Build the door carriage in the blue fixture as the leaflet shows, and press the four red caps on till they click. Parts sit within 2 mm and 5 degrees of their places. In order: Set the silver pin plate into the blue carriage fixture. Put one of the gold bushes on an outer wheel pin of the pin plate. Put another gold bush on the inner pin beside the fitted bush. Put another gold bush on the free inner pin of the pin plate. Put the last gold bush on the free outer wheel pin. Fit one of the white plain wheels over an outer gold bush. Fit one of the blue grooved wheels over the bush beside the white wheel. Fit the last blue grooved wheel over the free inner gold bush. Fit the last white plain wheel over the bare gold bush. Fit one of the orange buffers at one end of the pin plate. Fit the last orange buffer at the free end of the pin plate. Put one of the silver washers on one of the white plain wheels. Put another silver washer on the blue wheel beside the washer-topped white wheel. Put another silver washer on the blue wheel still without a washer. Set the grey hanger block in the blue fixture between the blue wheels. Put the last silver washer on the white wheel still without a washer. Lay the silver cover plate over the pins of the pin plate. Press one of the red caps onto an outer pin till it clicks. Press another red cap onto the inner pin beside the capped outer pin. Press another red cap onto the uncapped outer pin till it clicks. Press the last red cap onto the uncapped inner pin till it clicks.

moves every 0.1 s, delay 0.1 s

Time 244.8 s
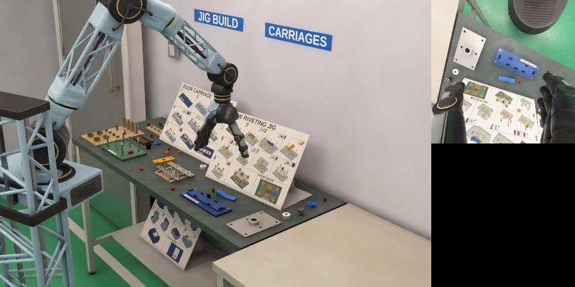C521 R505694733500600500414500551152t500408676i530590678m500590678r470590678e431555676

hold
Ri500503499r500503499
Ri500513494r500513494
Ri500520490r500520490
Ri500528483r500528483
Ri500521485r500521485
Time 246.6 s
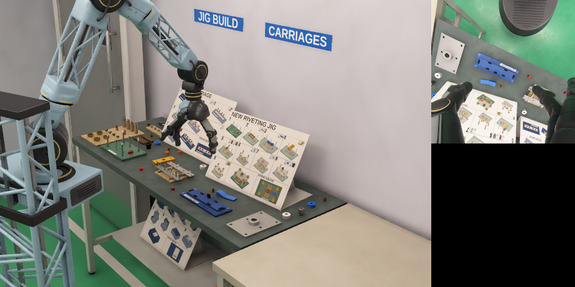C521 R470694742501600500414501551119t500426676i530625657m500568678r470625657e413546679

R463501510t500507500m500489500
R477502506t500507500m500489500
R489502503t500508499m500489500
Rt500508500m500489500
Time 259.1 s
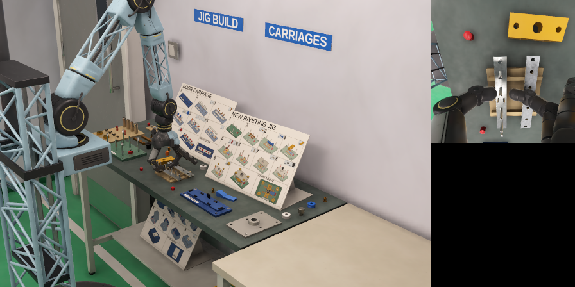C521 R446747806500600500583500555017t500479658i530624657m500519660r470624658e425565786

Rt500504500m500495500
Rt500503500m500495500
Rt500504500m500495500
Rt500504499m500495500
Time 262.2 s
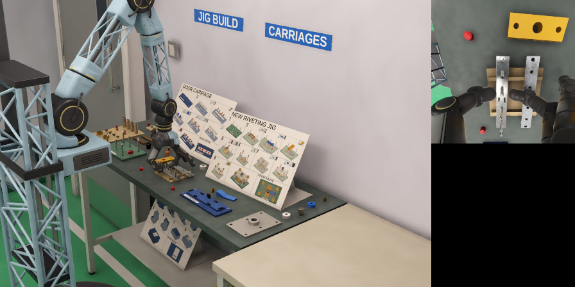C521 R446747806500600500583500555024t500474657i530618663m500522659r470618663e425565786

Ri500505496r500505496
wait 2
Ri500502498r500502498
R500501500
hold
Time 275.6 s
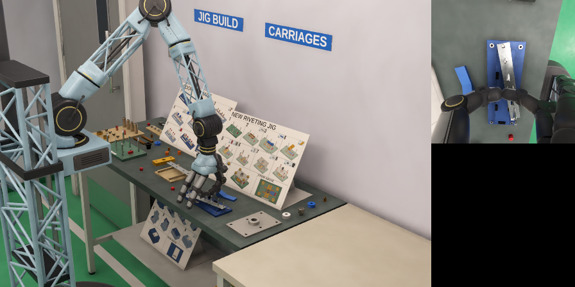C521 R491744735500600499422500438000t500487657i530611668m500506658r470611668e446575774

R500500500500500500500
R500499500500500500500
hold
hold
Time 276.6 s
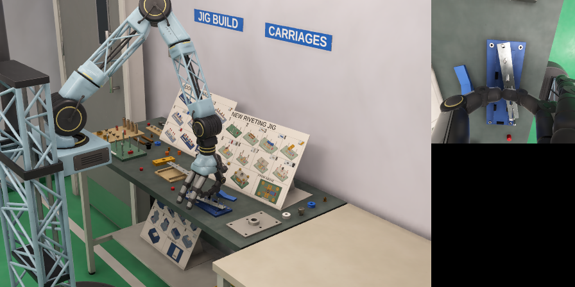C521 R491744735500600499422500437000t500487657i530611668m500507659r470611668e445575774

hold
R500498500t500500499m500500501
R500496500t500496500i500505497m500505501r500505497
R499495499500497500500t500490501i500511492m500513501r500511492
R498495497500493500500t500488501i500512490m500516501r500512490
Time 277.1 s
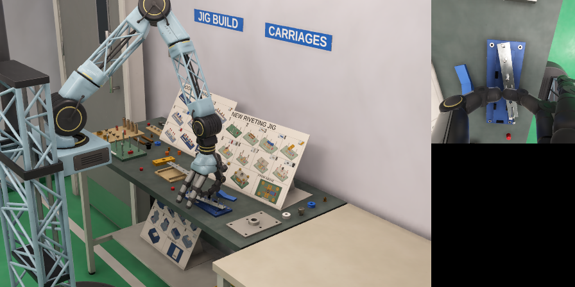C521 R491743735500600499424500435011t500481658i530618663m500515660r470618663e445574774

R497497494501490500500i500507494r500507494
R497498494501489500500t500495500i500505496m500506500r500505496
R497499495500490500500
R498500497500493500500
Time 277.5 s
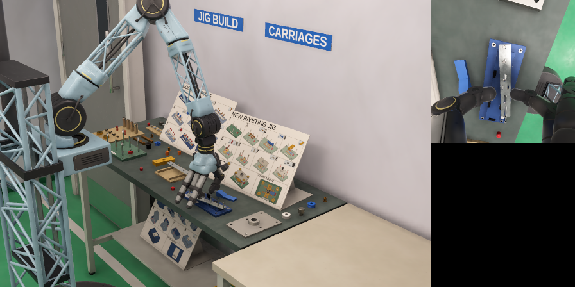C521 R490742733500600500434500425026t500475658i530623658m500523660r470623658e444572769

R499500498500496500500
Rt500501500
Rm500499500
hold
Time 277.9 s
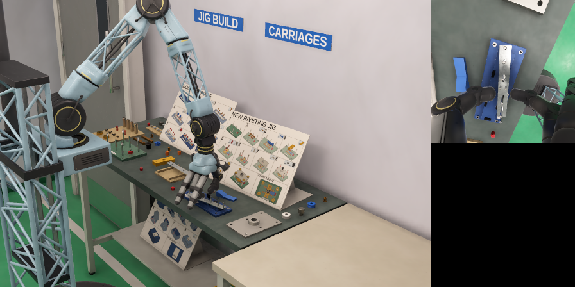C521 R489742733500600500436500423025t500475657i530625657m500523660r470625657e444572768

hold
R504502497499500501500
R508504495498500502500
R509508494497500503500
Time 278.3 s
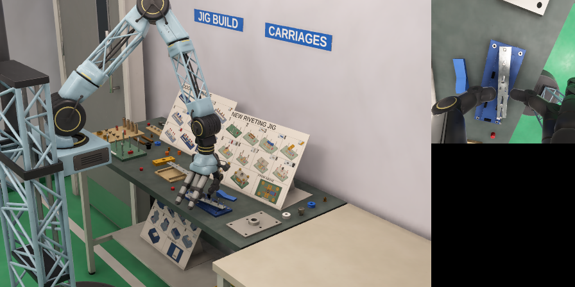C521 R491743732499600499436498423024t500475657i530625657m500523660r470625657e446574770

R508510494497500502500
R505510496
R502508498
R500504500500500500500
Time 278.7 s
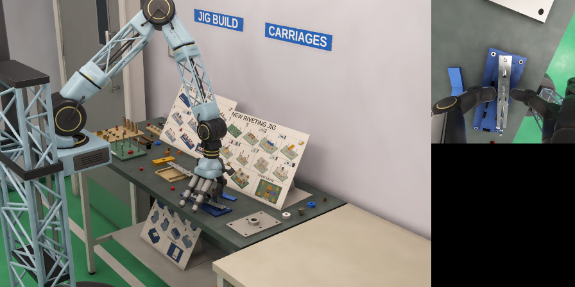C521 R493747730497600496436495423024t500475657i530625657m500523660r470625657e450578772

hold
R500500500
hold
hold
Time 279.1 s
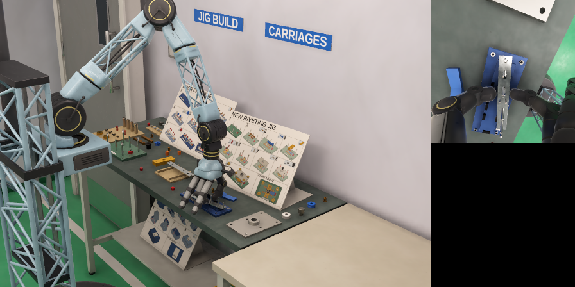C521 R493747730497600496436495423024t500475657i530625657m500523660r470625657e450579772

R500501500
R500502500
R500503500
R500503500
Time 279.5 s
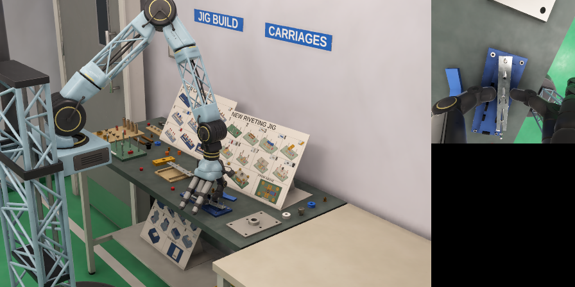C521 R493748730497600496436495423024t500475657i530625657m500523660r470625657e451579772

R500500500
Rt500500501
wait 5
Rt500504500m500496500
Rt500505500m500495500
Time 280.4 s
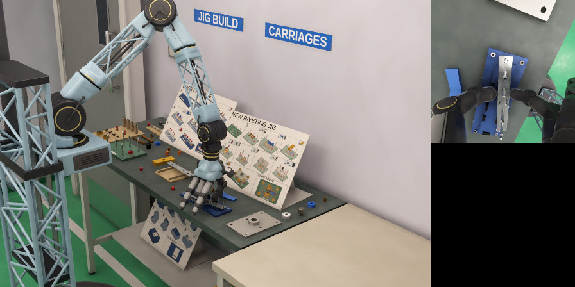C521 R493748730497600496436495423021t500477658i530625657m500521660r470625657e450579772

Rm500495500
Rt500503500m500501500
Rt500499500m500499499
Rt500504497i500497503m500489494r500497503
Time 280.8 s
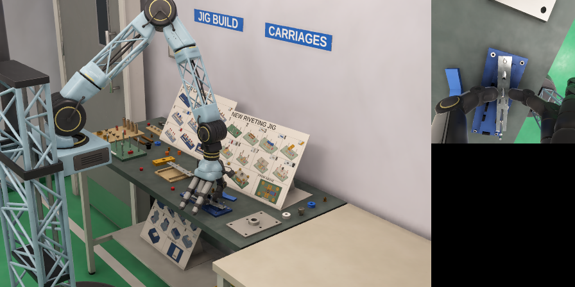C521 R493748730497600496436495423017t500479658i530625657m500519660r470625657e450579772

Rt500509495i500493506m500481490r500493506
Rt500513492i500493506m500476486r500493506
Ri500492506m500477487r500492506
Rt500514492i500492506m500476487r500492506
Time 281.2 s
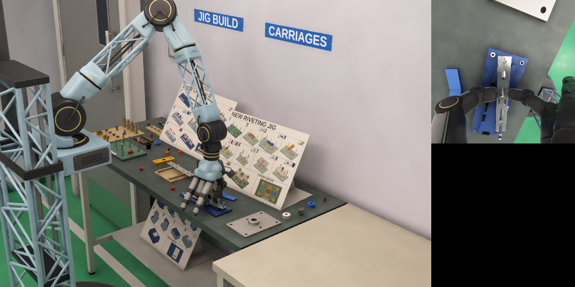C521 R493748730497600496436495423016t500479658i530617663m500518660r470617663e450579772

Ri500492506m500476486r500492506
Ri500492505r500492505
Ri500492505r500492505
hold
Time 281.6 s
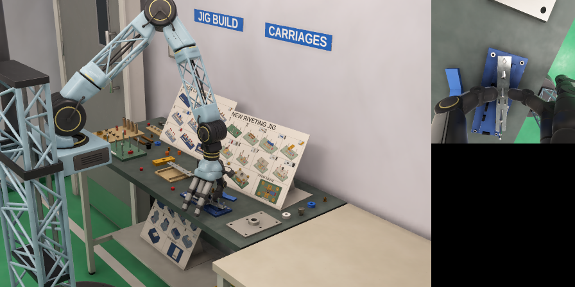C521 R493748730497600496436495423016t500479658i530606671m500518660r470606671e450579772

Ri500493504r500493504
hold
hold
R500500500500500499500i500497501r500497501
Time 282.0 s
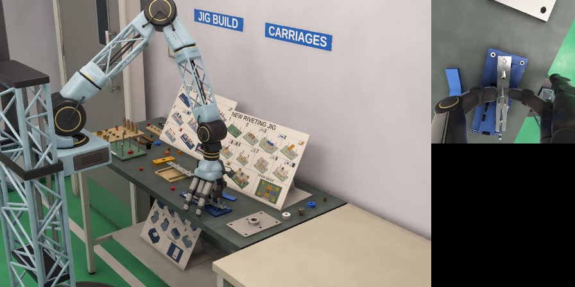C521 R493748730497600496436495423016t500479658i530601674m500518660r470601674e450579772

R499498500500500498500
R499496501501502497500i500497501r500497501
R498496504502505496500t500515491i500496502r500496502
R497497506502508496500
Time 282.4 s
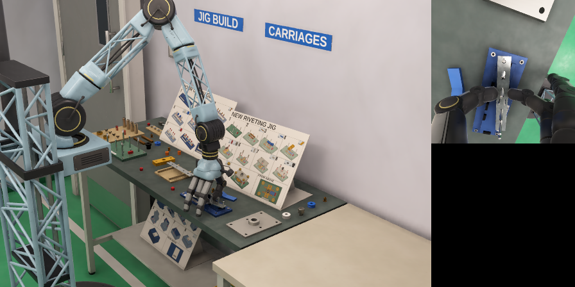C521 R493747731502600498433500426016t500479658i530596676m500518660r470596676e449576769

R497498508502510498500
R497498508502510499500
R497499508501509499500
R498499506501508499500
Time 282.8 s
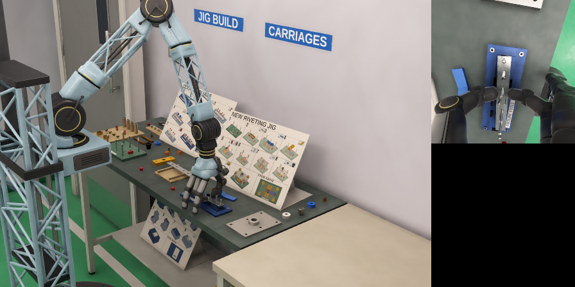C521 R491746734504600499423502436016t500479658i530595677m500518660r470595677e447574769

R499499505501505499500
hold
hold
hold
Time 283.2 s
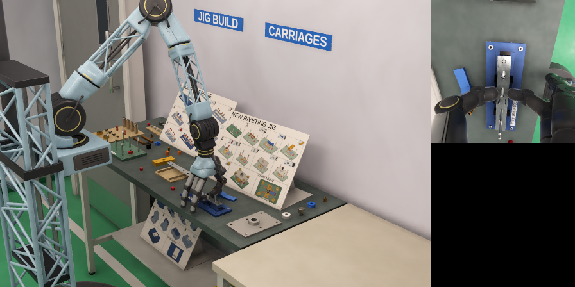C521 R491746735504600500421503439016t500479658i530595677m500518660r470595677e447574769

hold
R499500500501501501500
R499502500502501501500
R500503500502500501500
R501504500502500501500
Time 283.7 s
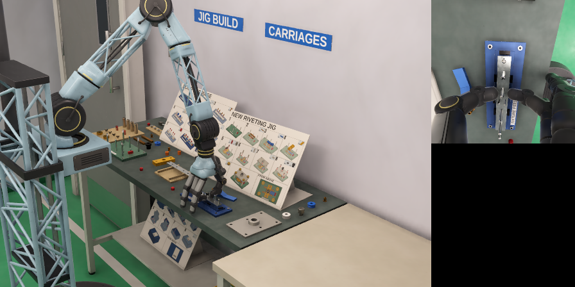C521 R491747735504600502420504440016t500479658i530595677m500518660r470595677e448575768

R500504500501500501500
R500504499
R500503499
R500503500
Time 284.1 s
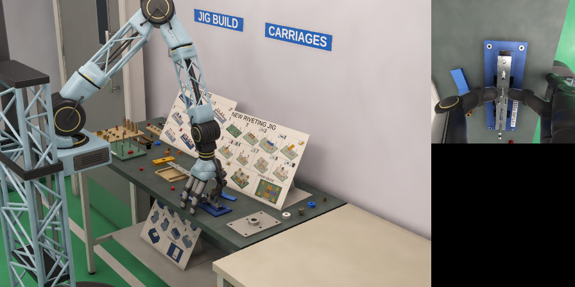C521 R491748735502600503421504439016t500479658i530595677m500518660r470595677e449576767

hold
R500499500
hold
R500500500
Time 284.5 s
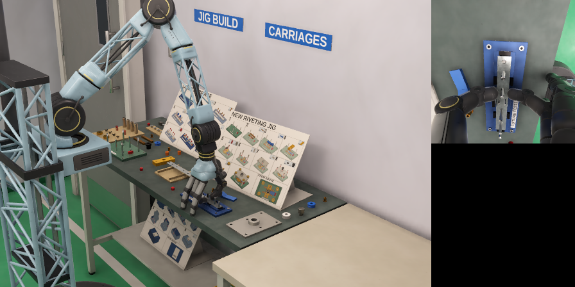C521 R491748735502600502421503439016t500479658i530595677m500518660r470595677e449576767

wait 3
Rt500511494m500482490
Rt500504498m500493497
Rt500499500m500500501
Rm500501500
Rt500499500
Rt500498500m500502500
Rt500496500m500504500
R499497500t500496500m500504500
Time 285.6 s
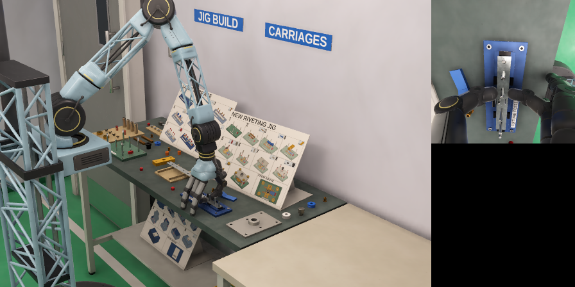C521 R491748735502600503421503439019t500477658i530595677m500519661r470595677e449576767

R499490500
R499482501i500507497r500507497
R498477507500498500500t500500499i500517491r500517491
R495476516500495500500t500501500i500521487r500521487
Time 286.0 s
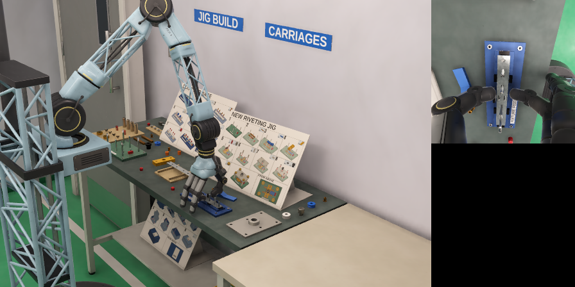C521 R491743735503600503421504439025t500474658i530599675m500523661r470599675e444572769

R489481532499490501500i500518487m500500499r500518487
R483487548499485501500i500511491r500512491
R480492559499481501500i500509493r500509493
R478494563499479501500i500506495
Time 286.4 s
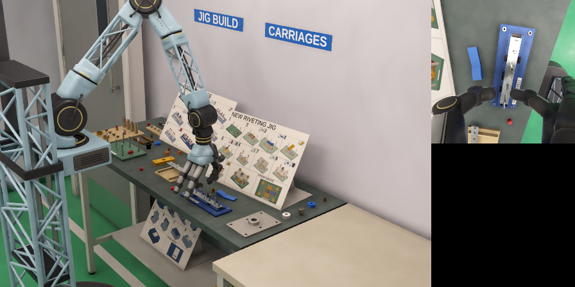C521 R486736751502600502432503427024t500475658i530619661m500523660r470620661e432566778

R478496564499479501500r500503497
R477498565499480501500
R477500565499480500500
R478500565499479500500i500503497r500504497
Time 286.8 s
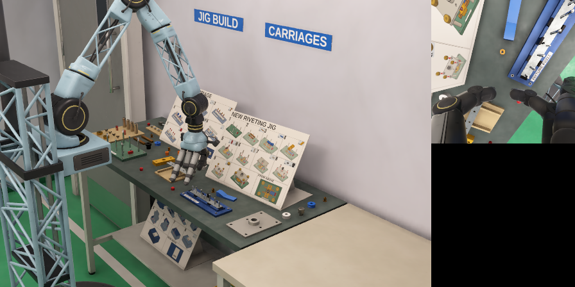C521 R477735777500600500457500410024t500475658i530620661m500523660r470622660e420564791

R478500564499479501500i500503497
R478501564499479501500r500502498
R478501564500479500500i500503497
R477501564500479500500i500503497
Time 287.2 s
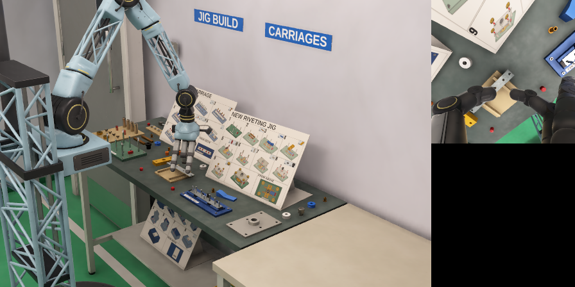C521 R468735805500600498487498401024t500475658i530619662m500523660r470625657e408566803

R478501564500479500500i500503497
R478501564499479500500i500503497
R477501564499480500500
R477501564500480500500i500505496
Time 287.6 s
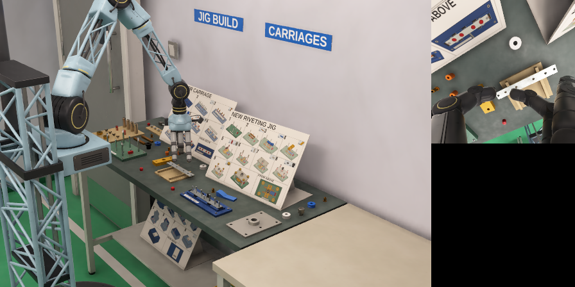C521 R457735835500600496521496402024t500475658i530616665m500523660r470624657e397570814

R478502564500479500500
R479503563500479500500i500506495
R479504559500481499500i500505496
R482505551500484499500i500504496
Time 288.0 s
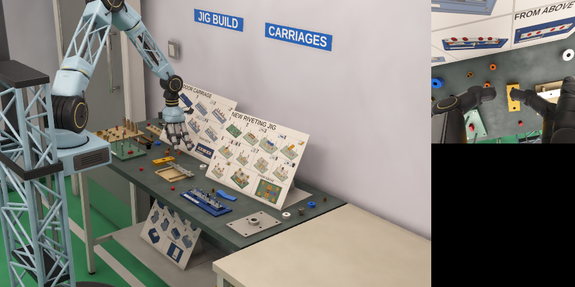C521 R449736859502600496546495411024t500475658i530621661m500523660r470624657e389576823

R486508539500488500500
R491512527501491500500
R495514514501495500500
R499512504
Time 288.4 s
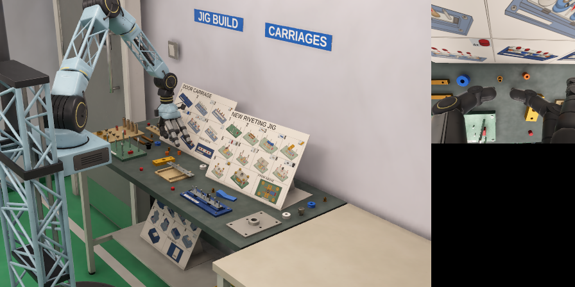C521 R444741874503600495560495421024t500475658i530624657m500523660r470624657e387582829

R500507500
hold
hold
hold
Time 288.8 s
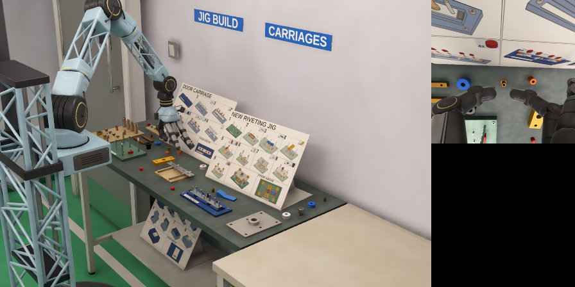C521 R444743874503600496561495421024t500475658i530624657m500523660r470624657e388583830

R502506499500502500500t500502500m500499500
R502512498500503500500t500501499m500498499
R502516499500503500500t500506497i500496504m500491496r500496504
R501515499t500502500i500501500m500498500r500501500
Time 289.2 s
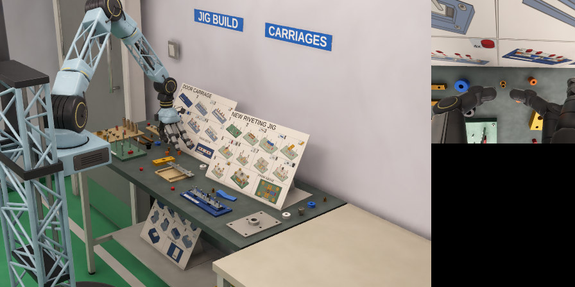C521 R444746874503600496559495419022t500476658i530624657m500521659r470624657e389585832

R501515499t500504499i500498502m500494498r500498501
R500513500t500499501i500501499m500502502r500502498
R500510500t500499501i500502498r500503497
R500506500t500499501m500503502r500505496
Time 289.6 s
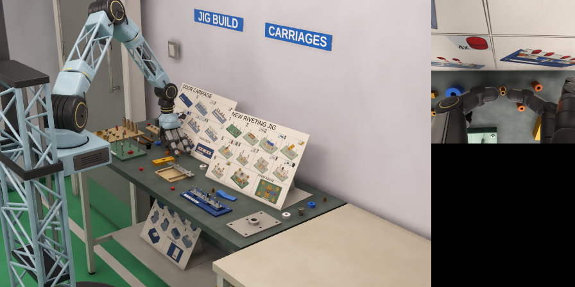C521 R445753874503600496558495419016t500479657i530622659m500518659r470621660e391589834

R500503500r500505496
Ri500503497r500503498
hold
hold
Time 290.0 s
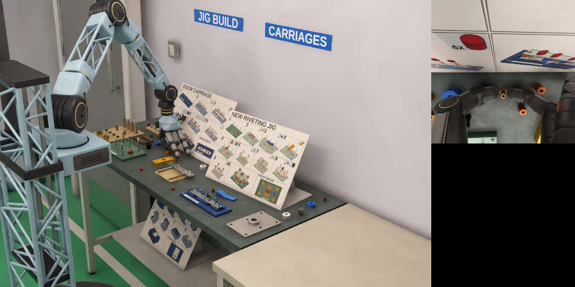C521 R445754874503600496558495419017t500479658i530622659m500519660r470624657e391589834

hold
R500502500i500504496
R500503500
R500500500t500499501
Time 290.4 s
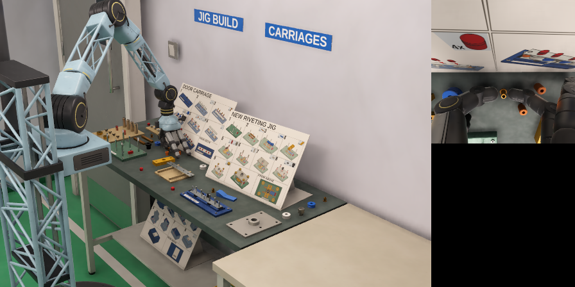C521 R445754874503600496558495419017t500479657i530622659m500519660r470625657e391589834

hold
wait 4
R500499499t500500501i500503498m500499500
R500498499t500504500m500495500
Rt500505500
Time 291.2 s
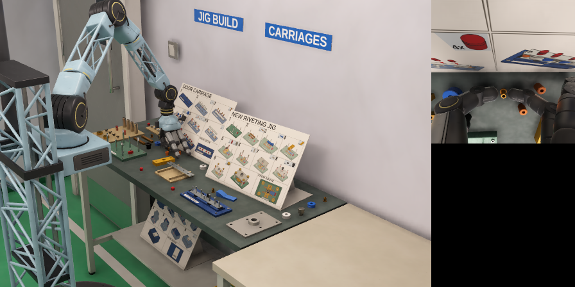C521 R445753873503600496558495419016t500479658i530623658m500518660r470625657e391589834

Rt500505500m500495500
Rt500504500m500495500
Rt500503500m500495500
Rt500500499m500498499r500499501
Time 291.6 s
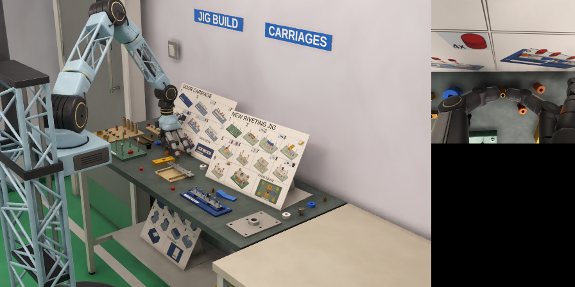C521 R445753873503600496558495419007t500483658i530624657m500513660r470625657e391589834

Rt500501498i500495504m500496497r500495504
Rt500503497i500493506m500493495r500493506
Rt500504497i500492506r500492506
R500499500t500505498i500492506m500492497r500492506
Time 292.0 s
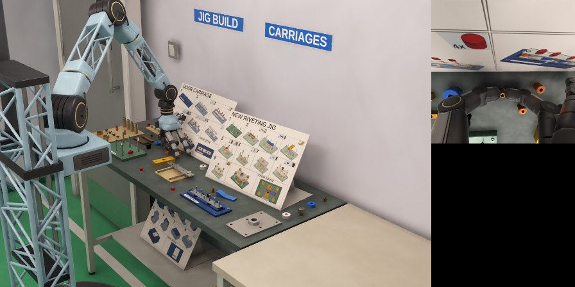C521 R445753873503600496558495419005t500483657i530620661m500512659r470620661e391589834

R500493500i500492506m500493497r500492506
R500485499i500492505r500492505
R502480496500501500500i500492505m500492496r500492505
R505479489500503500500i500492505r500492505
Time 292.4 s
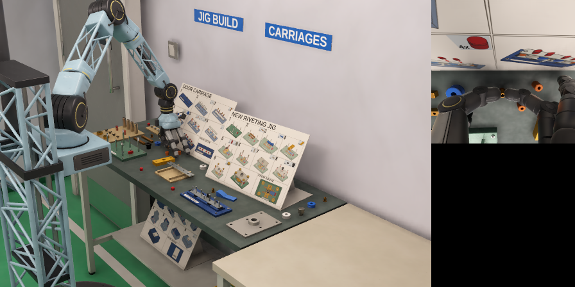C521 R445749873503600496558495419005t500484657i530610668m500512659r470610668e389585832

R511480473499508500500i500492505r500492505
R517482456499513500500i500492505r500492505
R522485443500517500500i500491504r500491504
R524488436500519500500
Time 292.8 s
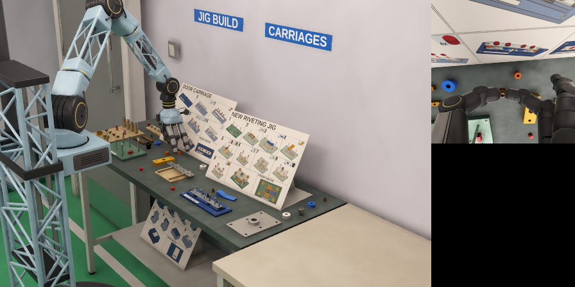C521 R451740857502600495543495410005t500484657i530599675m500512659r470599674e391577824

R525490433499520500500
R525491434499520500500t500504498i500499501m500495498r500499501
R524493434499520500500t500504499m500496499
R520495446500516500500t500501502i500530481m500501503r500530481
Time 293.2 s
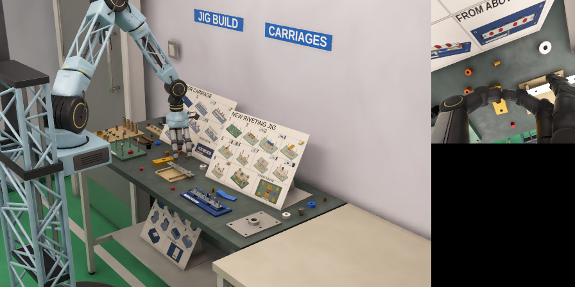C521 R460737832501600495518495402000t500487656i530595676m500506657r470595676e399570814

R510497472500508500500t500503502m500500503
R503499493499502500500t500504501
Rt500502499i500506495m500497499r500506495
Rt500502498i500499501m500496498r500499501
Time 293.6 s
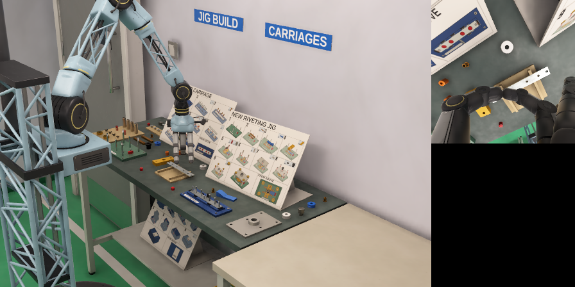C521 R464736821501600495507495400000t500488659i530624658m500508661r470624658e402569811

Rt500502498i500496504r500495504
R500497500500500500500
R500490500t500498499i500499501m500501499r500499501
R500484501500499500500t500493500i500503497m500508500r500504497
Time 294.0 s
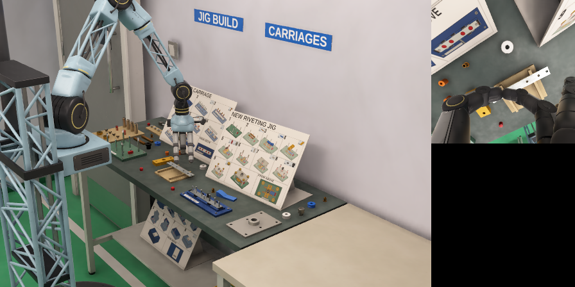C521 R464734821501600494507494400000t500487658i530620661m500508660r470620661e401568810

R502485507500496499500t500491500i500504496m500512500r500505496
R504493517500492498500i500503497
R508506531500486496500i500503497r500502498
R511516541500481495500
